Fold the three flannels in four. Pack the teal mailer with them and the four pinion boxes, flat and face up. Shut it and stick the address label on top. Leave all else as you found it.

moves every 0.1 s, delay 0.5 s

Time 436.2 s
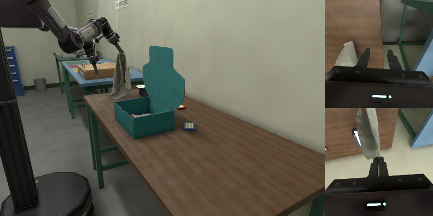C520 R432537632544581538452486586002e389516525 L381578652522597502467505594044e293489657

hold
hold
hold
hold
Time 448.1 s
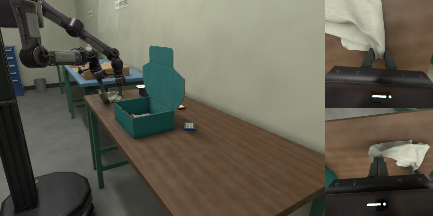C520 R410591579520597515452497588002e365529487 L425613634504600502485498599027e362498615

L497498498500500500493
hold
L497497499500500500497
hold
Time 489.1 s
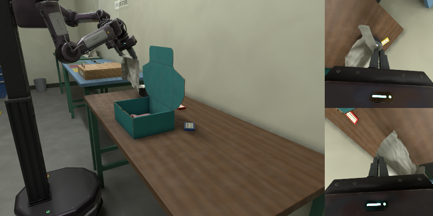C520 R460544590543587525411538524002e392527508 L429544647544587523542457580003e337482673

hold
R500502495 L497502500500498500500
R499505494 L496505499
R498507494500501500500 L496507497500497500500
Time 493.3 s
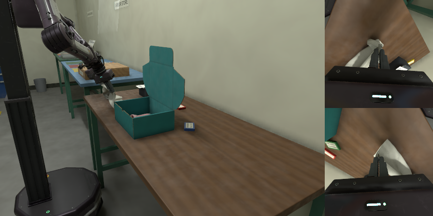C520 R427590563537590521409531526002e402510466 L396590620537591520537465586003e328495669

R486519490499500501500 L485519493
R489517491499500501500 L487517494500500501500
R491514492499500501500 L488514495499500501500
R493509494 L491510497
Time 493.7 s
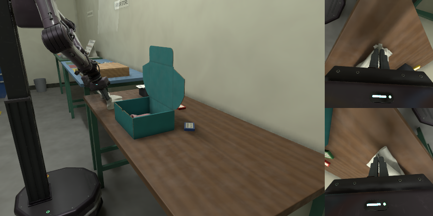C520 R420601559535591520408530526002e401511467 L389601615536591519538467587003e331498666

R495506496499501500510 L494506498500500501506
R498503496499501500507
hold
L497500501
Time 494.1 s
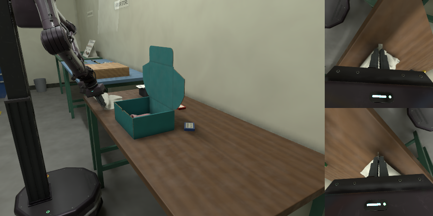C520 R414609556533592519407528525002e399512468 L383609612534592519538468587003e333501663

hold
hold
hold
hold
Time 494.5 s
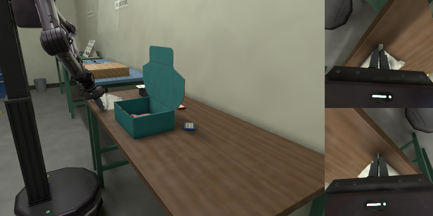C520 R412612555533593519407528525004e398513468 L381612611533593517539470587003e333502662

R499499500500500500508 L500499499500500500509
hold
R499498499500500500516 L499498500500500500508
L498498500
R499497499500500500503 L498497500
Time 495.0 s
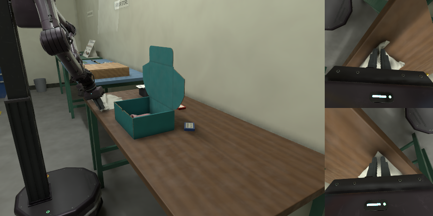C520 R412612554533593518407528525009e398513468 L381612611533593518539470587008e332502663

R498496498 L497496500
R498495496 L496494500500500500504
R497492495 L494492500
R496490495500500500503 L493491500
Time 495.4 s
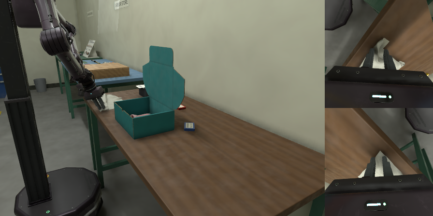C520 R412612554533593518407528525024e398513468 L381612611533593518539470587025e332502663

R497490495 L494490500
R498489496500499500503 L496489501501500500504
R500487499499498500500 L500487501501501500500
R501487502499497500500 L503486500500502501500
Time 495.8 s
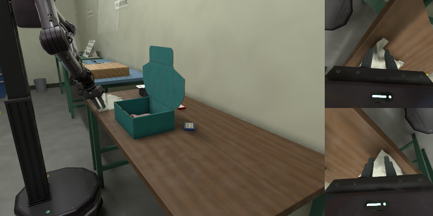C520 R412610553532593518407528525027e399512467 L380610611532593518539470587029e331501664

R502491502 L502491501
hold
hold
hold
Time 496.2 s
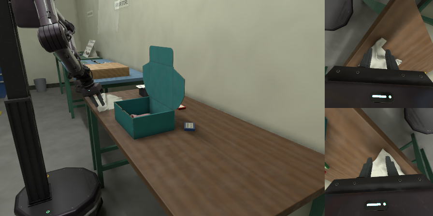C520 R411606551532593518407527525033e399509464 L377606612532593518539469587033e329499666

hold
hold
R499500501 L499500499
hold
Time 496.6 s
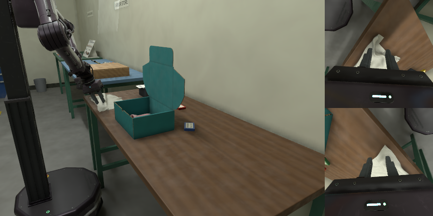C520 R412602552532593518406527522033e400508463 L379602612532593518541470586033e328498667

R499500501
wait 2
R502491503498496501503 L504491500500504502503
R506482508496491502505 L510483502500508504506e497496503
R509479510494489503500 L513480503500509506500e499497503
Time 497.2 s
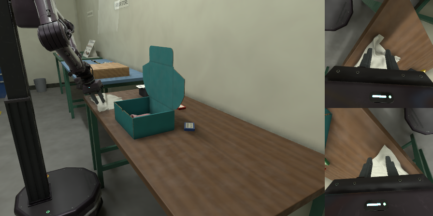C520 R412602552532593518406527522033e400508463 L378602612532593518541470586033e328498667

R510479512494488503508 L515479504500510506505
R511481512494487503500 L515481504500511507500
R512484511493487503503 L516484505500511507500
R511488510493487503500 L515488506501510507500
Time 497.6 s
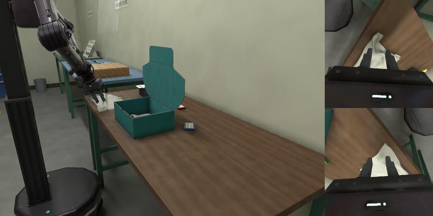C520 R412600554530594518405527517033e400508463 L380600612531594516545471584033e327498667

R511492510494488502500 L514492506501510506500
R512497509495488502500 L515496506500510505500
R513499510496488503500 L516498506499510505503
R515499511496488503500 L516499507499510504500
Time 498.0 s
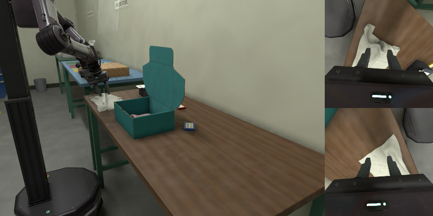C520 R418591559523596514403523497044e397512466 L387591613524596512561476576042e328497667

R515499511496488502500 L517499508500509504500
R514499510496489502500 L517500508500509504500
R514500509497490502500 L516499507499509504500
R512500508498492502500 L512499506500507503500
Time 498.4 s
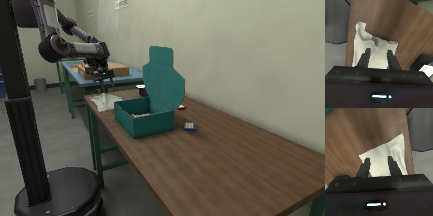C520 R424588563517598510405518476044e391520477 L394588616517598509574482565042e335497666

R508499505498494501500 L509499504500505502500
R504499503499496500500 L504499501
L500499500500501500500
R499499499500500500500
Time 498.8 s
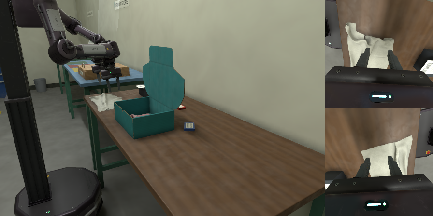C520 R431588568511599507410513459044e393524490 L402588620511599506583487554045e341495665

hold
hold
R496502497500503500500 L494502499
R492505495500507501500 L487505498500500500503
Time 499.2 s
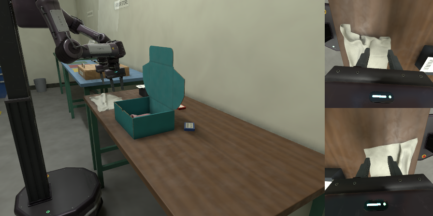C520 R434588571509599505413511451044e397524497 L406588621509599505587490548045e345494664

R487507493500510501500 L481507496500500501500
R485507492500512501500 L477508495499500501500
R483509490500513502500 L474510495499500501500e489501504
R482510489500515502500 L473512495499500501500e489501503
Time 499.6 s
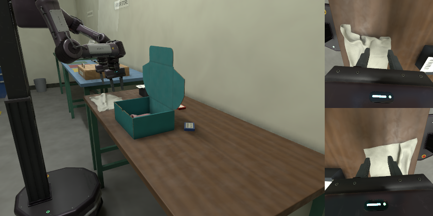C520 R434588570509599505413510452044e397524497 L405588621509599505587490548045e345494664

R482511489500516502500 L473512494499500502500
R482512489500516502500 L473513494499500502503
R481513489501515501500 L475513495499500501500
R482513490501515501500 L477513495499500501500
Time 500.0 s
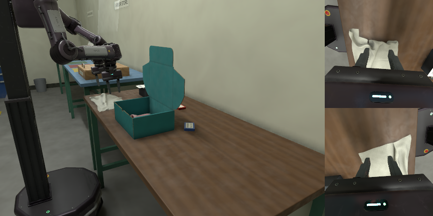C520 R429592567508600504406508467044e393525494 L397592620507600504587491548048e341495665

R484513490500514502500 L483512497499500501500
R486513491500512502500 L488512498499500501500
R489513493500509501500 L493512499500500501500
R491512495500507501500 L495511498500500501500
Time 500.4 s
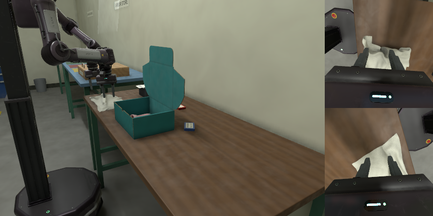C520 R421597563505600502401505491044e387526489 L385598618505600503587494548051e335496666

R493512496500505501500 L497511498499500501500
R495512497500504501500 L497512499499500501500
R496512498500503501500 L497512499
R497513498500503501500 L497512499500500501500
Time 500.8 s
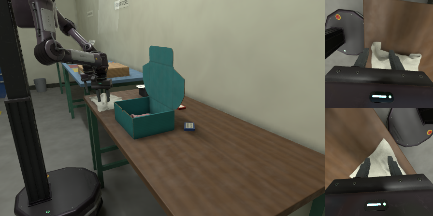C520 R414603559503600501401503511044e383525483 L378604617503600501587496549051e331498666

R497512498500502501500 L498511499
R497511498499502501500 L498510499
R497509499 L498508500499500501500
R497507499500501500497 L498506499
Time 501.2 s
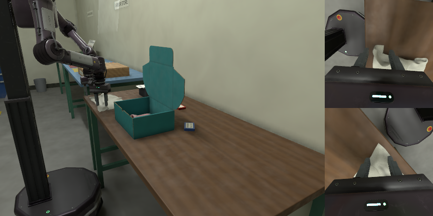C520 R411609558502600501402501518044e384524481 L377609617502600501587498548051e331500665

R499504499500501500508 L499503499500500500500
R499503498
hold
R499503498500500501492 L500499500500500500495
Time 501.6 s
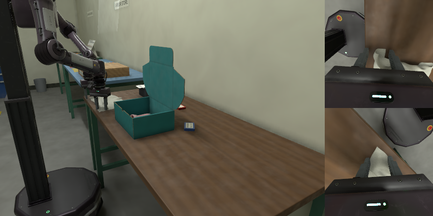C520 R410614557500600500402500522044e384524482 L376614617500600500588500548051e332502663

hold
hold
hold
hold
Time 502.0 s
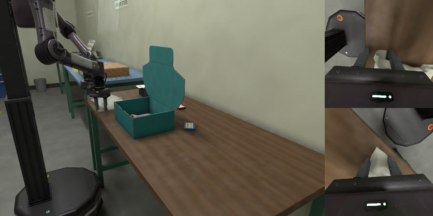C520 R410615557501600500403501523042e385524482 L376616616500600500588500548051e332503662

hold
R498503498499500501495 L499500499500500500493
hold
R497503499500499501495 L500500499500500500494
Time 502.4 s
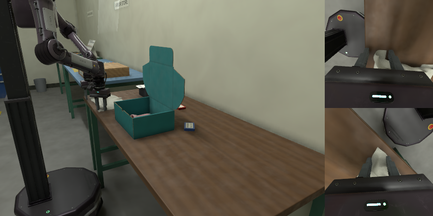C520 R410615557501600500403501523036e385524482 L376615617500600500588500548048e332503662

L500499500
hold
hold
R498503498499500501494 L499500499500500500492
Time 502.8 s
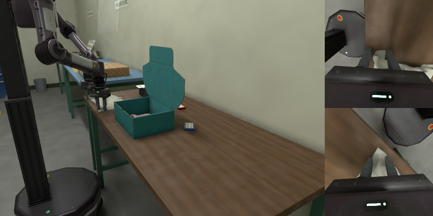C520 R411615557501600500403501523031e385524482 L376616617500600500588500548039e332503662

hold
hold
hold
R497503498500500501494 L500499500500500500494
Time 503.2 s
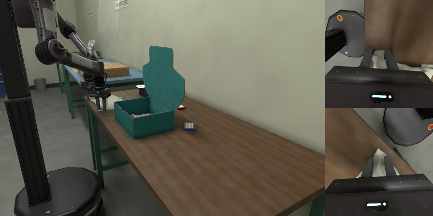C520 R410615557501600501403501522026e385524482 L376615617500600500588500548033e332503662

hold
hold
hold
R498503498499500501495 L499500499500500500494
hold
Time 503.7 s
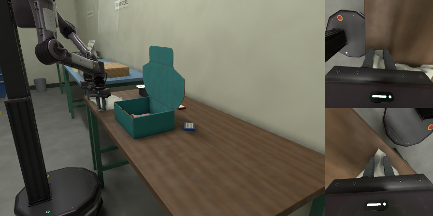C520 R411615557501600500403501523021e385524482 L376616616500600500588500548025e332503662

hold
hold
R498503498500499500496 L499499500501500500495
hold
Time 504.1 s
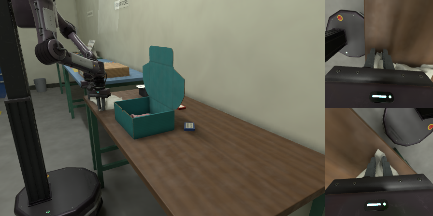C520 R410615557500600500403500523011e385524482 L376615617500600500588501548013e332503662

hold
R498503498
L500500499500500499495
hold
hold
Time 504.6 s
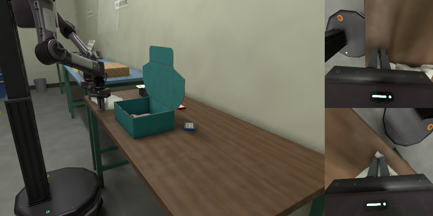C520 R410615557501600500403500522006e385524482 L376616617500600500587500548006e332503662

hold
hold
hold
hold
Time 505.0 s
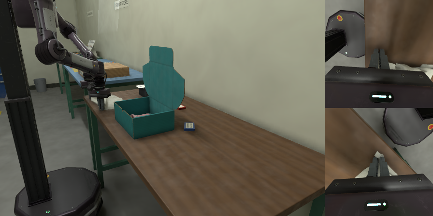C520 R410615557501600501402500522006e385524482 L376616616500600500588500548003e332503662

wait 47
R498502498 L500498500
R498500498 L500497499
R498498499 L500496499
R498496499 L500495498e504497501
R499493500500500500495 L500493498
R501489501 L502490499
R502486502500500499500 L503486500501499499500
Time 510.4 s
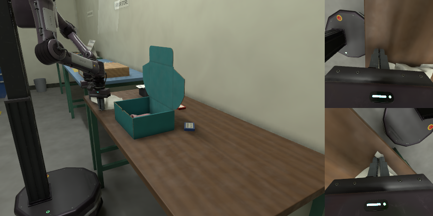C520 R410615557501600501402500522005e385524482 L376615617500600500587500548003e332503662

R503483503501499498500 L504483501501499498500
R504479504501498498500 L506480502501499498500
R505477504501498497500 L507477502502500497500
R505476505502498497500 L508476502502499497500
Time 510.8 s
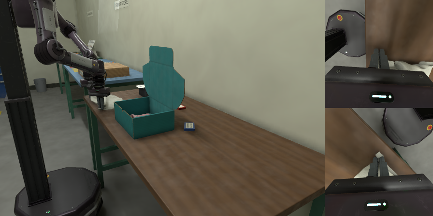C520 R410613558500600500402500522005e384524482 L377613616500600500588500548003e333501663

R506475505502499497500 L508475503502499497500
R507474506502499496500 L509474503502499497500
R508474505502498496500 L510474504502499496500
R508475505502497497500 L510475504502499497500
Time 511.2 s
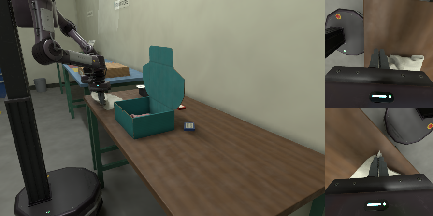C520 R412604559503600502402503520003e382524482 L379605617503600502587496549003e332499665

R508476506501498497500 L510476505502499497500e505491505
R509477506501498496500 L510477506502499497500e505490505
R510477506502498495500 L511477506502499496500
R512477507502498495500 L513477506502499496500
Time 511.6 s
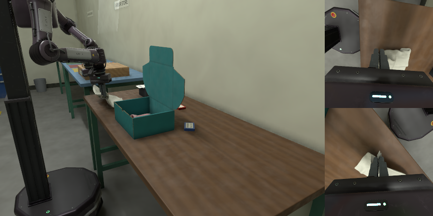C520 R415593562508600505402507518003e379525482 L383593618509600505586490550003e331496668

R514477509502498495500 L514477506502499496500
R515476510502498495500 L516476507502499496500
R516476510502498495500 L517476509503499496500
R517476510502497494500 L517476509503499496500
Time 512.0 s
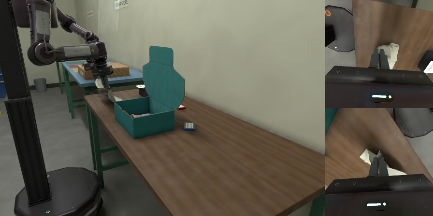C520 R419582564514599508402512515003e373527487 L388583621514599507584485551003e332492670

R518477510502497494500 L517477509502499496500
R518477510503498494500 L518477509502499496500
R517477510503498495500 L518477509502498495500e510485504
R516478509502498495500e505502515 L517478508502498495500e512480505
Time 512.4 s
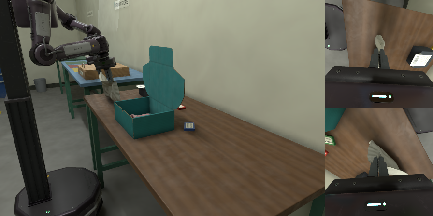C520 R426572569520597511403519513003e370528494 L395572624520597510582478552003e333488672

R515480509502498495500e509500512 L515479509503499496500e511480504
R516480508502499495500e511500512 L515480508503500496500e509481503
R516480508502499496500e510500513 L516481508502500496500e507484503
R516480509502499496500e511499514 L516481509502500496500e507485502
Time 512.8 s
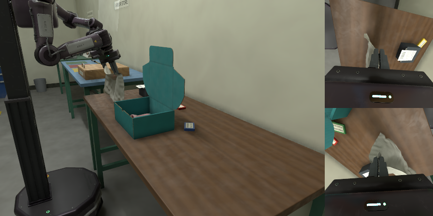C520 R434562573528595516404527510003e371529501 L403562629526596514580471553003e336485673

R517480509502499495500e514499513 L516480509502500496500e507483502
R517480509502499495500e515498512 L517480509502500496500e506486501
R516481509502499496500 L517480509503500496500
R515482508502500496500 L516481509503500496500
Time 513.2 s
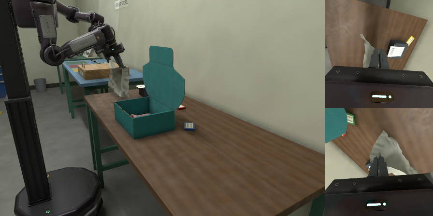C520 R442553578534592519406533508003e373530507 L411553633532593518577464552003e340476675

R515482507502500496500 L515483508502500496500
R514484506502499496500e515498503 L513484507502500497500
R512486506502499497500e514498501 L512485506502500497500
R510488505501500497500 L509488504501500497500
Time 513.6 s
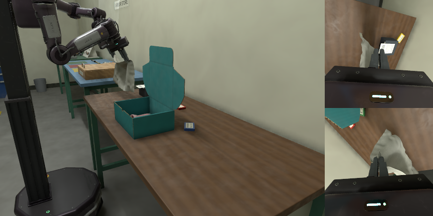C520 R450544582540589522408539508003e378529513 L419545637537591520575458551003e343469676

R507490503501500498500 L507491503501500498500
R503494501 L504495502
R500498500
R499499499500500499500
